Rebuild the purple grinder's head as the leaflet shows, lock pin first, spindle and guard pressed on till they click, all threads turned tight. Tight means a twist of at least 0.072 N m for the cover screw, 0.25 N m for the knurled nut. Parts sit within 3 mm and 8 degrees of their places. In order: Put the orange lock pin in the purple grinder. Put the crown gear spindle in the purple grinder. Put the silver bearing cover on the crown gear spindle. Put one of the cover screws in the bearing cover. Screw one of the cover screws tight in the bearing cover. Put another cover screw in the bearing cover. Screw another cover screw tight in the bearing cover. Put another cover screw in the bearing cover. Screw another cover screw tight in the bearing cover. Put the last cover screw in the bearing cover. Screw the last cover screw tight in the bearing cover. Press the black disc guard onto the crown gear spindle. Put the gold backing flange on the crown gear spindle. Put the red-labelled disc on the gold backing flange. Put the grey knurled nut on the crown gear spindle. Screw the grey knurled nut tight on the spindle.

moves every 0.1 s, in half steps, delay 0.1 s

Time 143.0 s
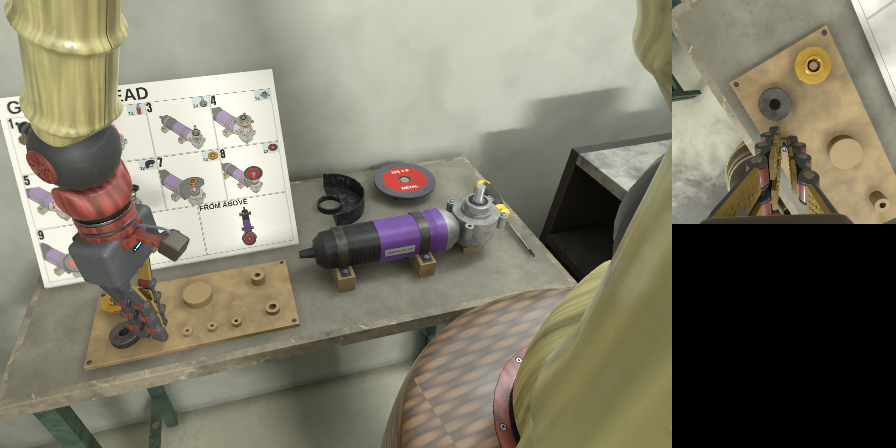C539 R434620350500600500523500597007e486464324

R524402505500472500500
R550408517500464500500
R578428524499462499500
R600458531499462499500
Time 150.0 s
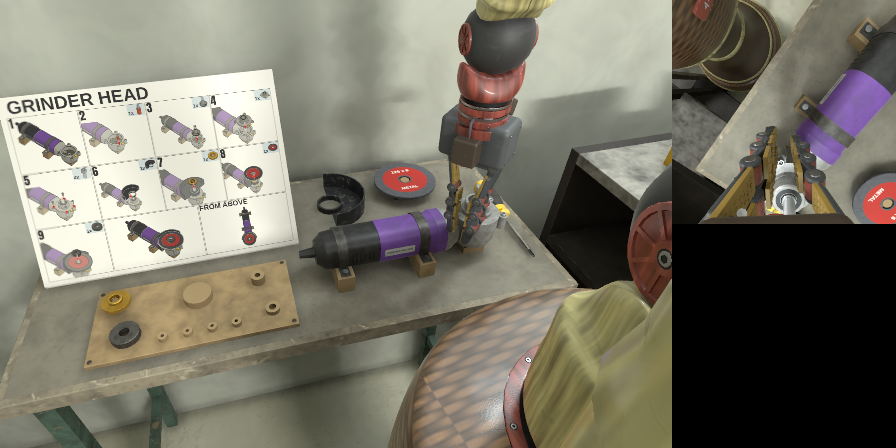C539 R547608384501600500420501560016e549445337

R536494525
R511498539
R477502531
R462504502
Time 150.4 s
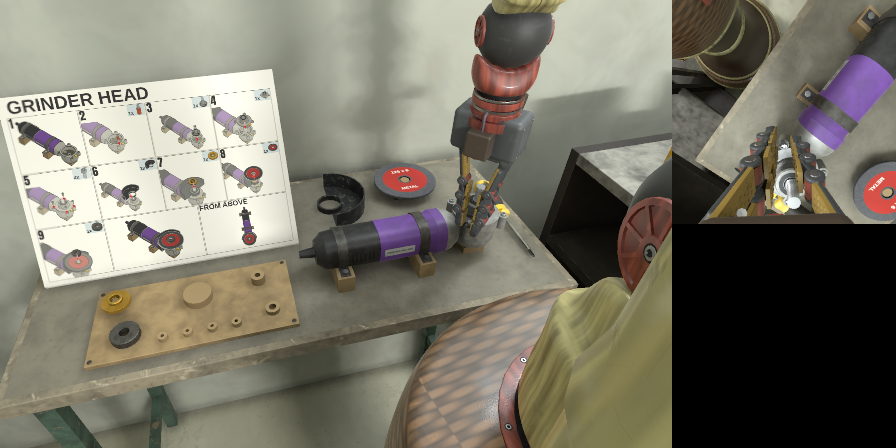C539 R550607388500600500420500560017e552445338

R462498475
R482496462
R507494472
R531492499
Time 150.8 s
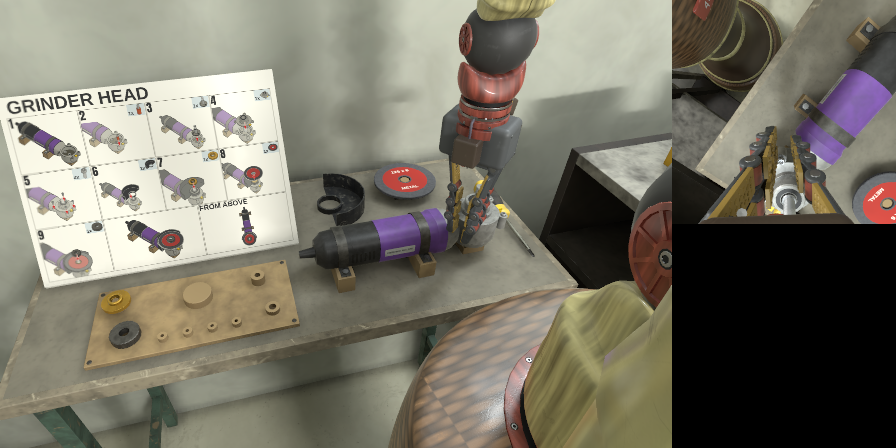C539 R547608384501600500420501560016e549445337

R536494525
R509498537
R477502531
R462502502
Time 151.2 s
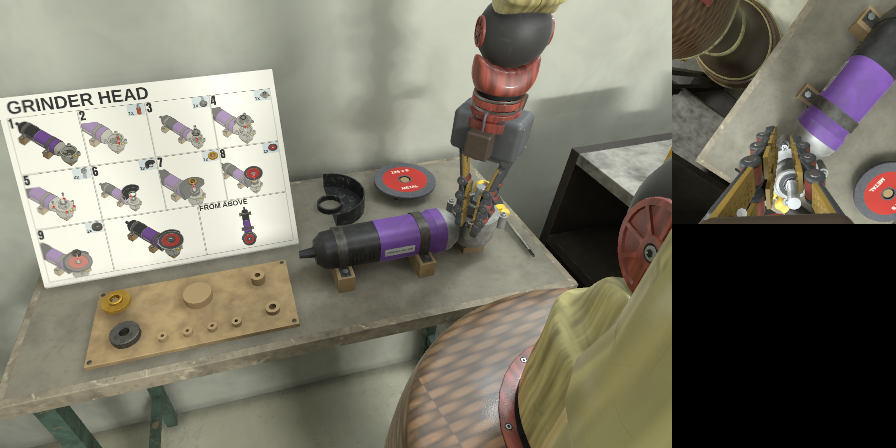C539 R550607388500600500420500560017e552446338

R462500475
R481500461
R506496471
R529496496
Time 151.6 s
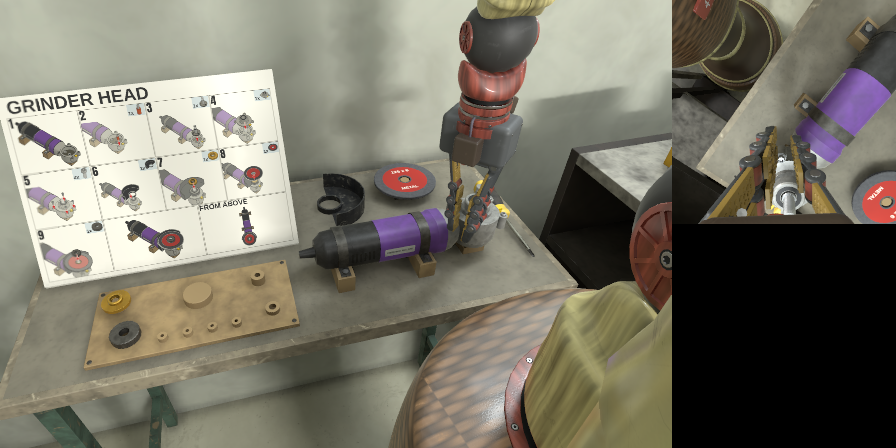C539 R547607384501600500420501560016e549445337

R536496525
R509498537
R477500531
R462502499
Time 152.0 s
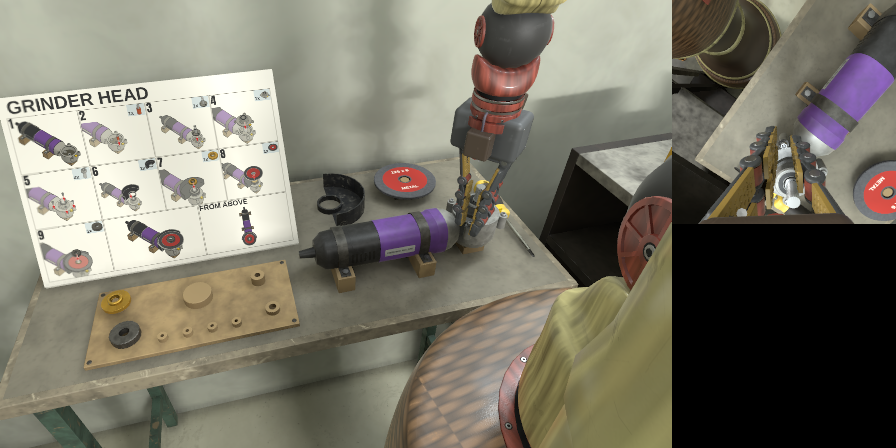C539 R550607388500600500420500560017e552446338

R462500473
R481498461
R506496471
R530496497
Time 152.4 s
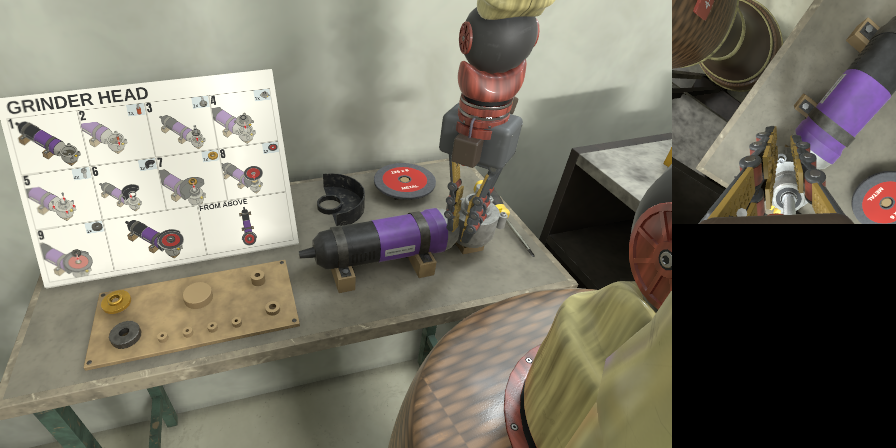C539 R547607384501600500420501560016e549445337

R537496523
R509498537
R477500531
R462502502
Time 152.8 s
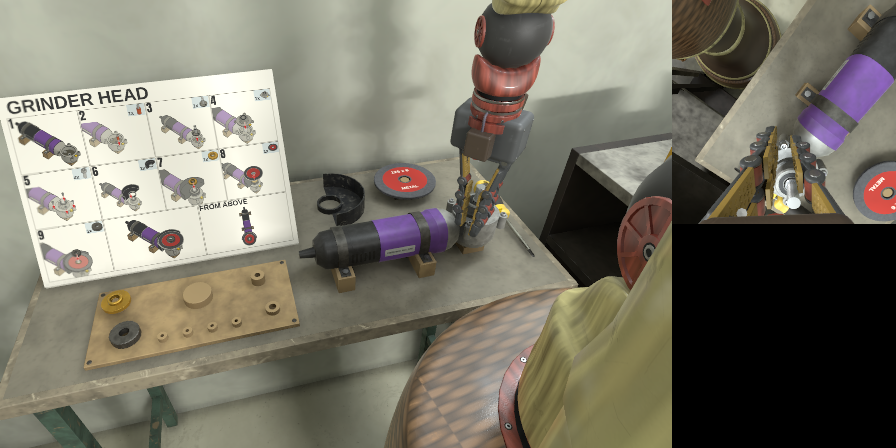C539 R550607388500600500420500560017e552446338

R462500475
R479498462
R506496471
R530494497
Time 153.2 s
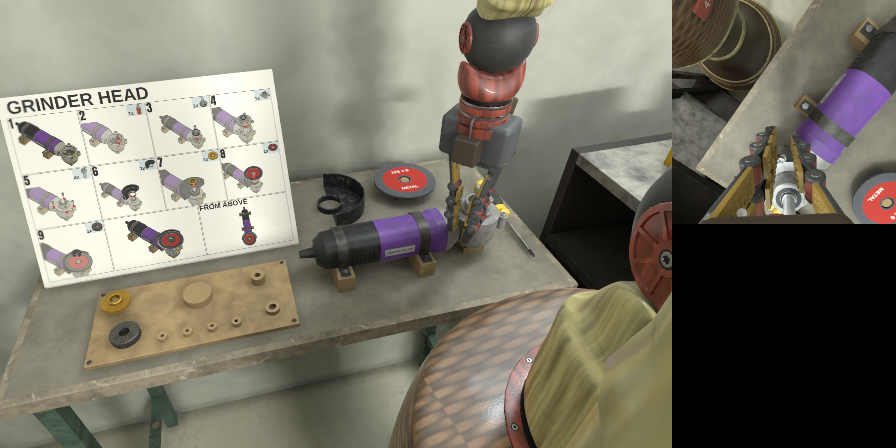C539 R547607384501600500420501560016e549445337

R537496523
R509498537
R477502531
R460502501
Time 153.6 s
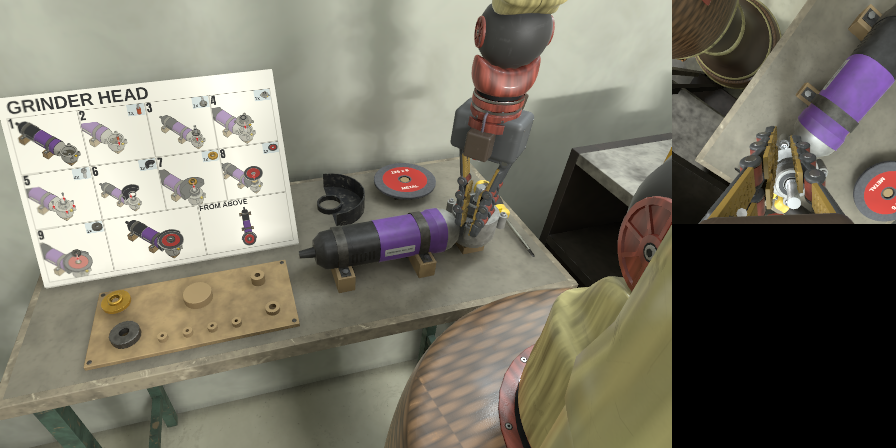C539 R550607388500600500420500560017e552446338

R462498475
R482496462
R507494472
R530494497
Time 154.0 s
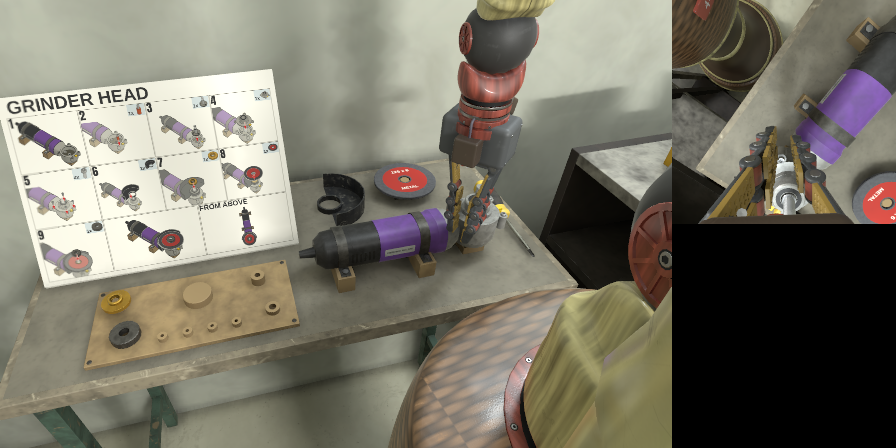C539 R547607384501600500420501560016e549445337

R537496523
R509498537
R477500531
R462502502
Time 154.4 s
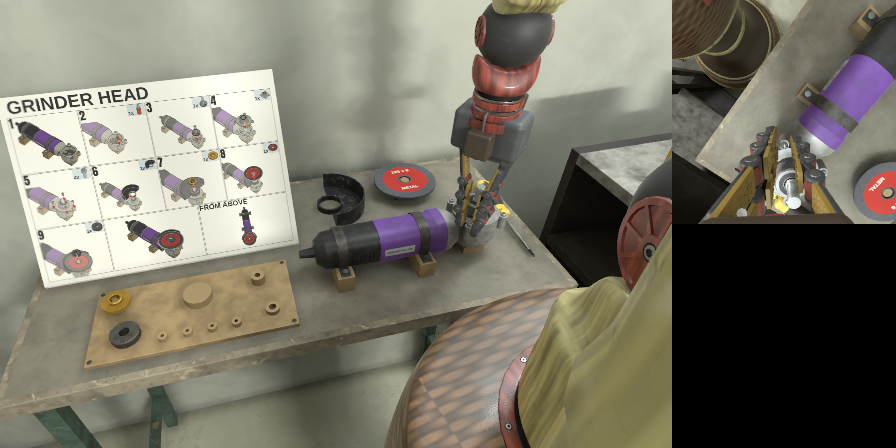C539 R550607388500600500420500560017e552446338

R463504471
R491504454
R522502456
R539502486
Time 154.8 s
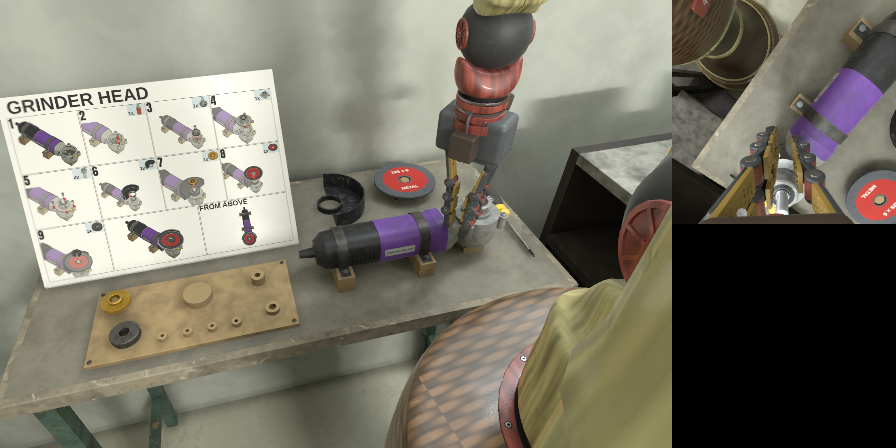C539 R546607385501600501420500560016e549445336

R534500520
R506500540
R475500536
R464500508
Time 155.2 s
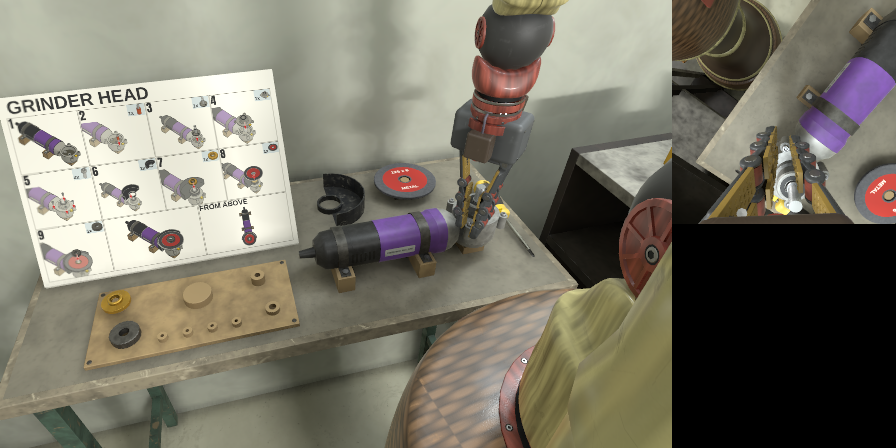C539 R550607388500600500420500560017e552446338

R463498477
R482496462
R504494469
R519494491
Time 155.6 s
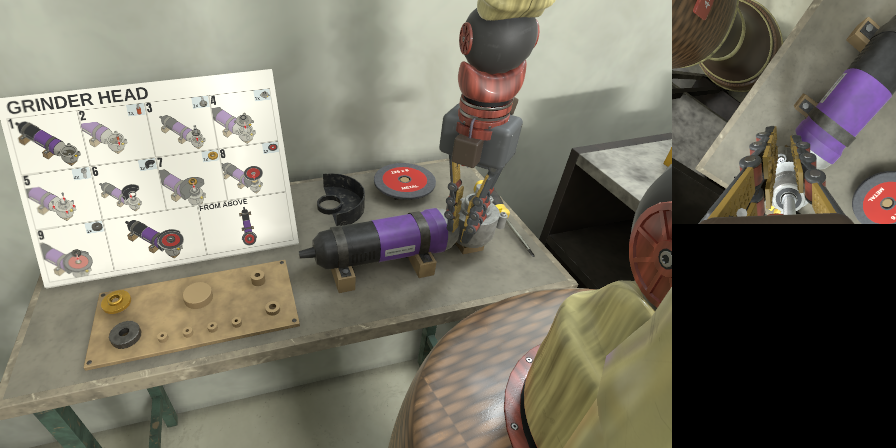C539 R547608384501600500420501560016e549445337

R521494511
R514496522
R509500519
R504500510
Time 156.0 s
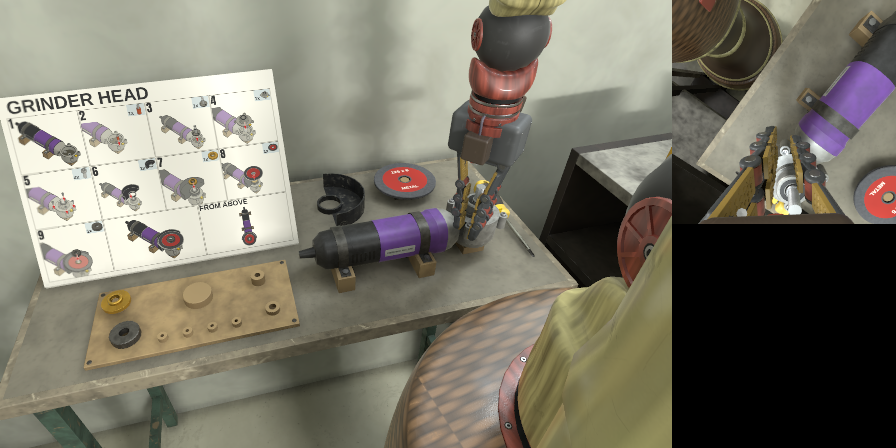C539 R550607386500600500420500560017e551445337

R501498501
hold
hold
hold
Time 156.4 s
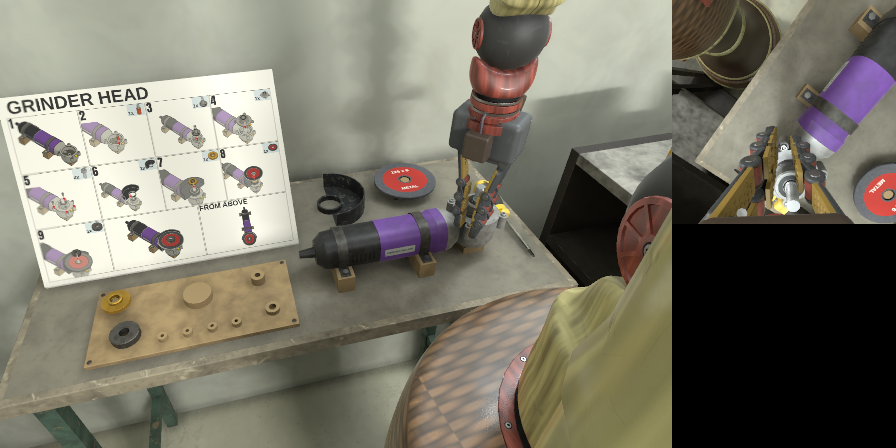C539 R550608387500600500420500560016e552446338

hold
R490498507
R478500512
R469500498
R467498481
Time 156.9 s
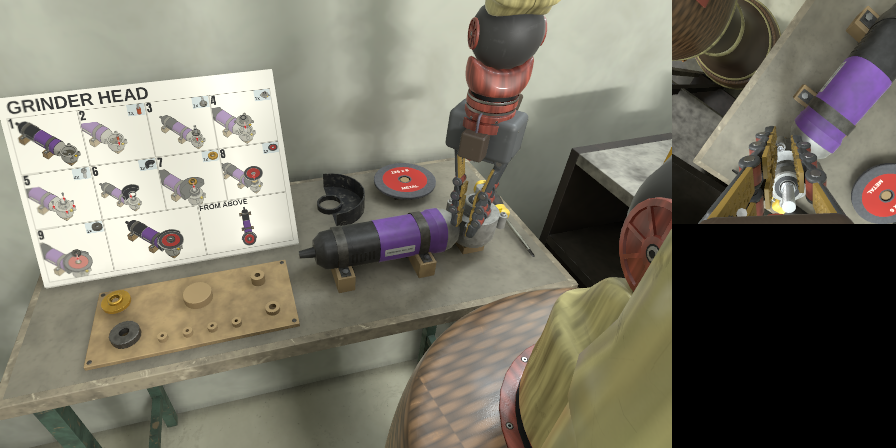C539 R549608388500600499420501560019e551446339

R485496471
R510494472
R529494496
R536494525
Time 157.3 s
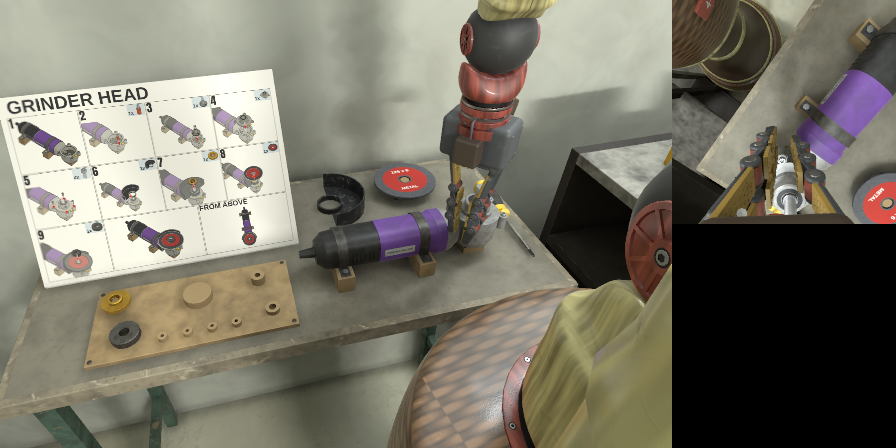C539 R547608383501600500420501560017e550445336

R511498539
R478502533
R464500514
R467498487
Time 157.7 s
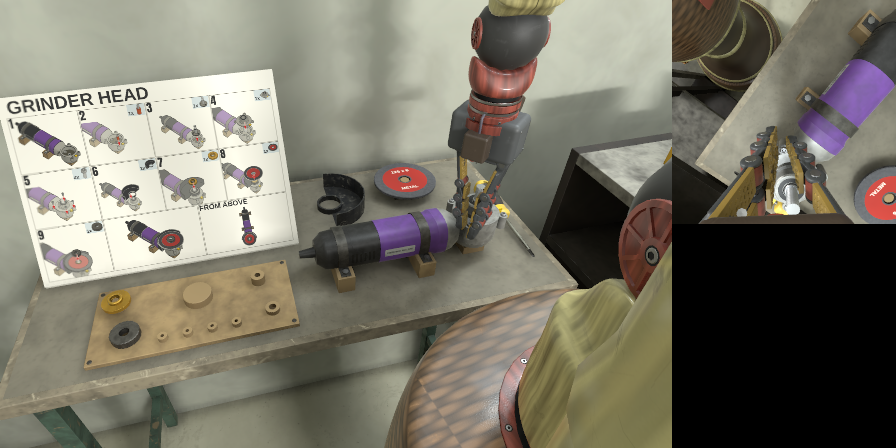C539 R549608387500600498420501560017e551446339

R485496468
R507494469
R527494494
R534496523
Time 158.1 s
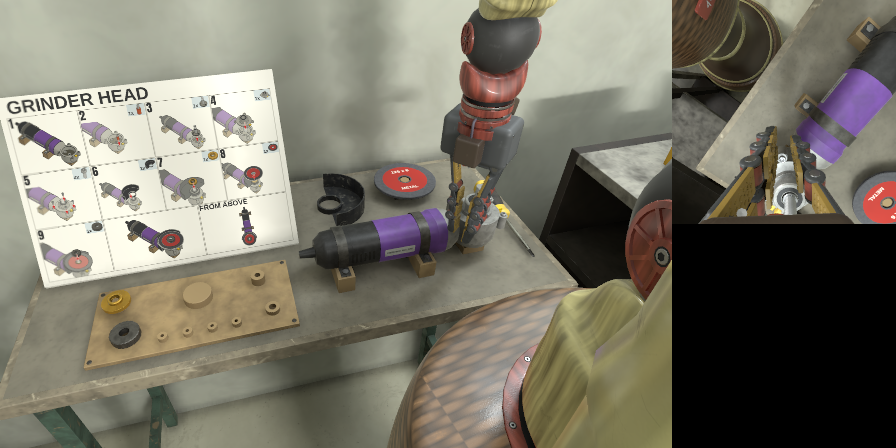C539 R548608384501600500420501560017e550445336

R508498539
R477502531
R464500514
R468498486
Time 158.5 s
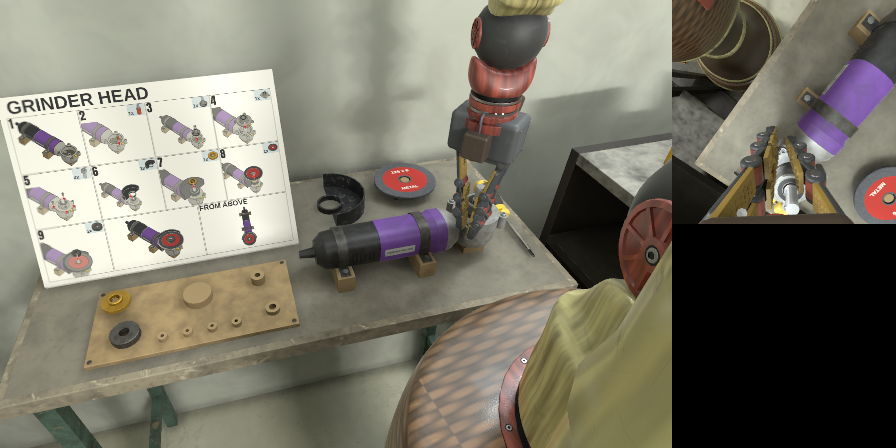C539 R549608387500600498420501560017e551446339

R486496467
R506494468503496503500
R518494487501484501500
R522496510501470501500
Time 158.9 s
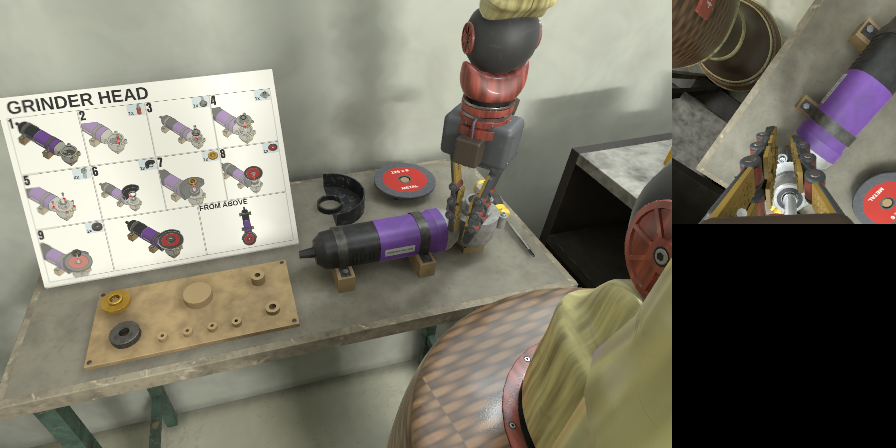C539 R547608383501600500420501559017e550445336

R516496521501462501500
R510498520500462500500
R505498512500474500500
R500500503
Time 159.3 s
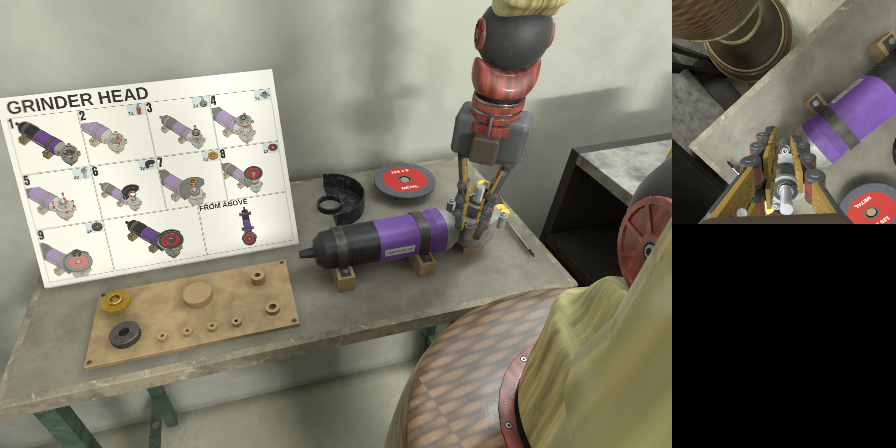C539 R551607386500600500408500540016e552445337

hold
hold
R500498497
hold
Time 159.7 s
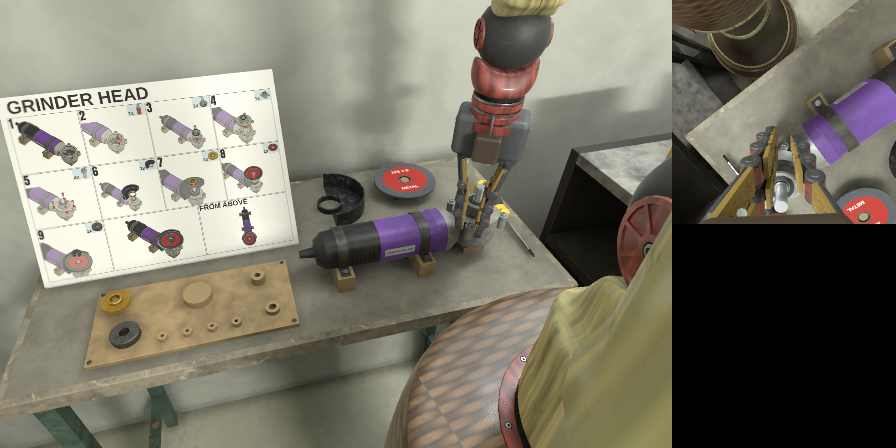C539 R551608387500600500406500535017e552446338

hold
R500498497
R500500497500500500484
hold
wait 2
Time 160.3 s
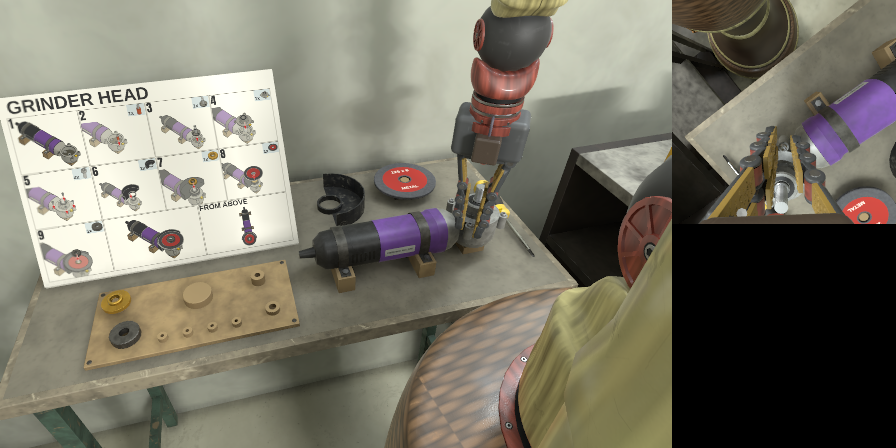C539 R551608387500600500407500535015e552446338

hold
R501498499
hold
hold
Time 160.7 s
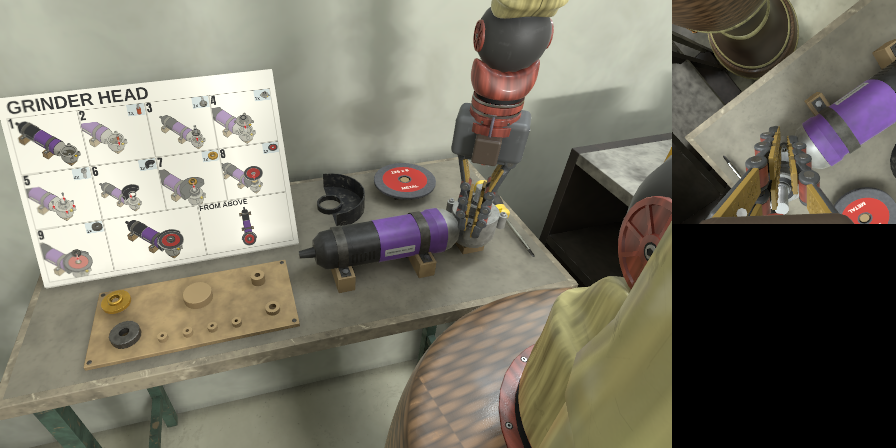C539 R551608387500600500406500535008e552446338

hold
hold
R500498500500512500500
R499498499500526500500
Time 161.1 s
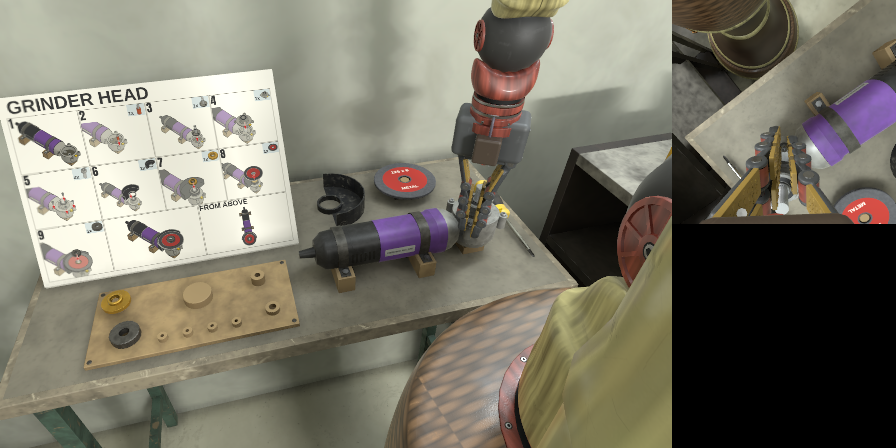C539 R551608387500600500407500536007e552446338

R499498499500534500500
R499498499500534500500
R500498497500500500500
hold
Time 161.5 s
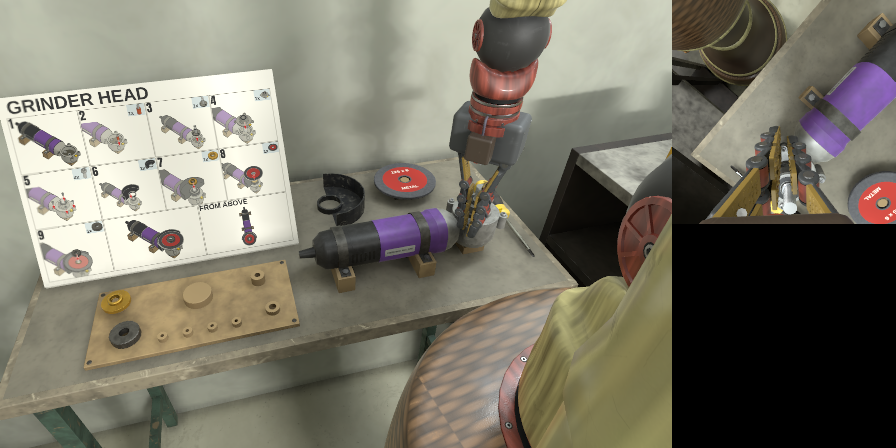C539 R551608387500600500416500554007e552446338

hold
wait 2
R500498497500502500500
R500498497500512500500
R500498497500526500500
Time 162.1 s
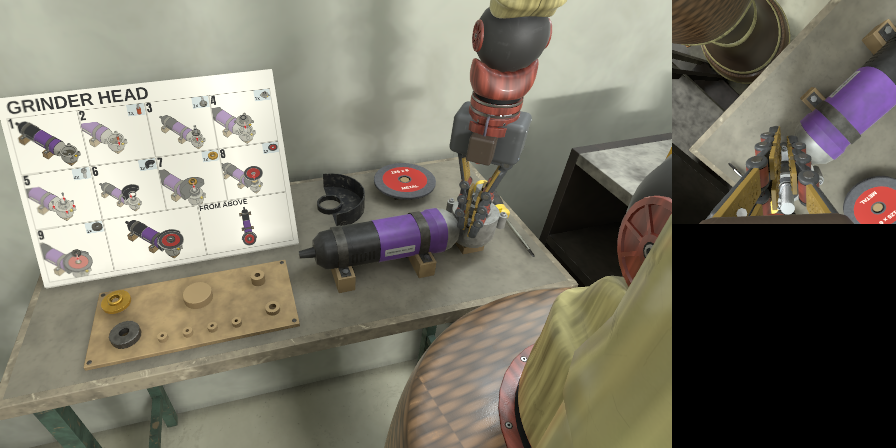C539 R551608387500600500413500548007e552446338

R499498499500534500500
R499498499500536500500
R499498499500534500500
R499498499501534501500
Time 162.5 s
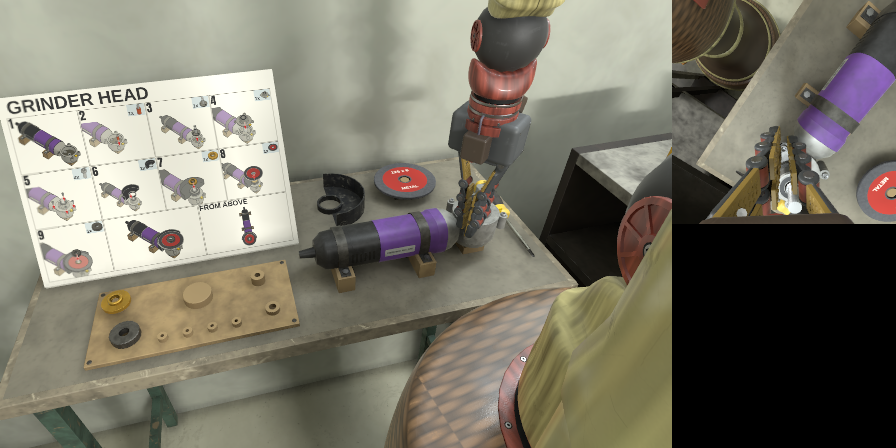C539 R550608387501600500424500565007e551446338

R500498500500536503500
R500498500499536501500
R500498500500536500500
R500498500501534499500
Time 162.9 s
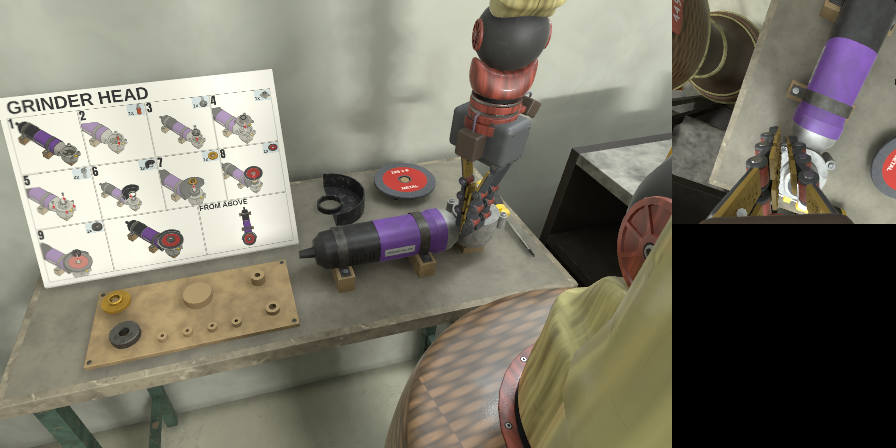C539 R550608387499600500441500581007e552446339

R501498499500534500500
R501498499500534500500
R501498499500534500500
R501498499500534500500
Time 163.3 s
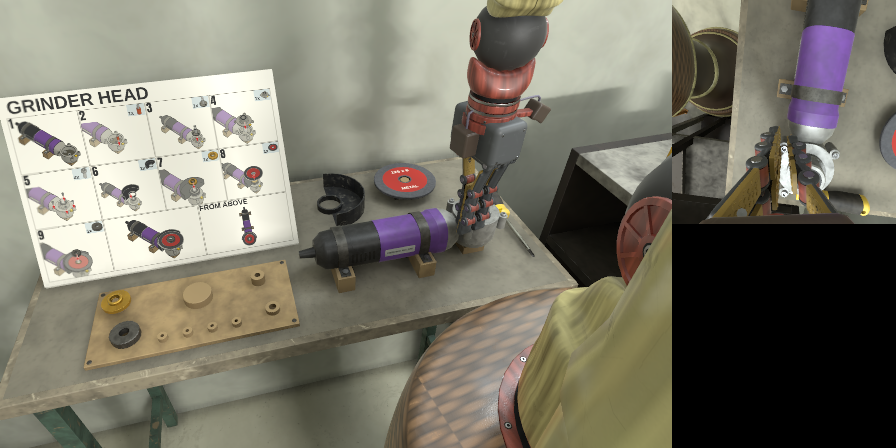C539 R550608388500600500462500592007e551446339

R501498499499536501500
R501498499500536500500
R501498499500536500500
R501498499500532500500
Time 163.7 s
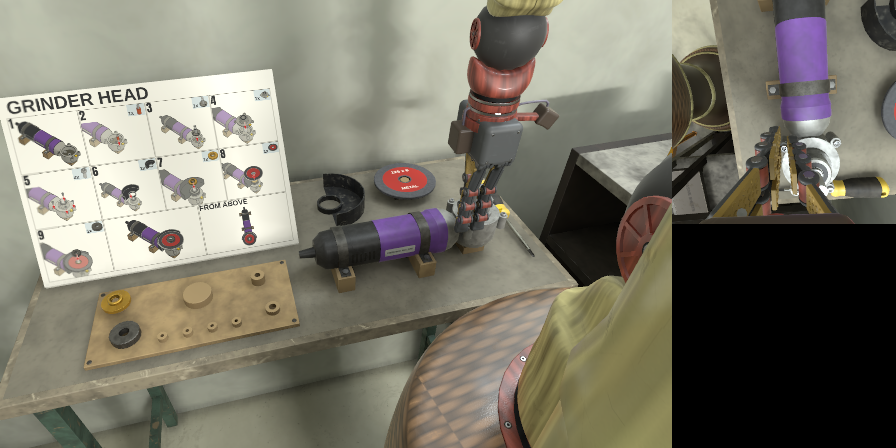C539 R550608388500600500485500599007e551446339

R501498499500522500500
hold
R500498497500502500500
hold
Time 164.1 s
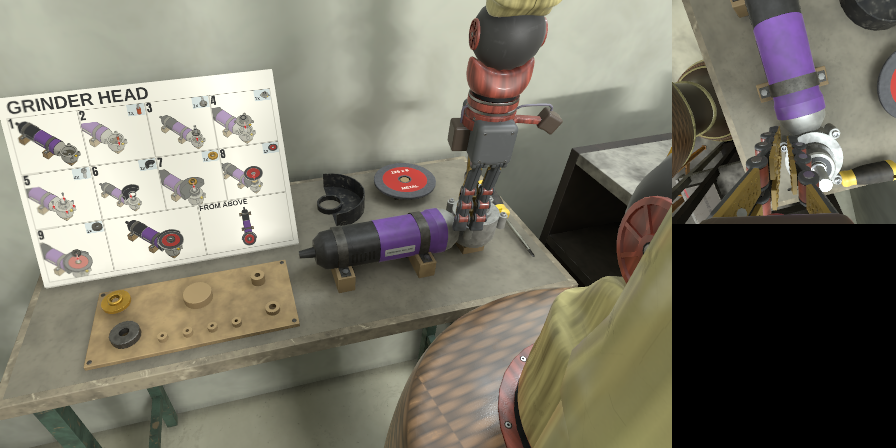C539 R550608388500600500500500600007e551446339

hold
R500498497500500500510
R500498497500500500509
hold
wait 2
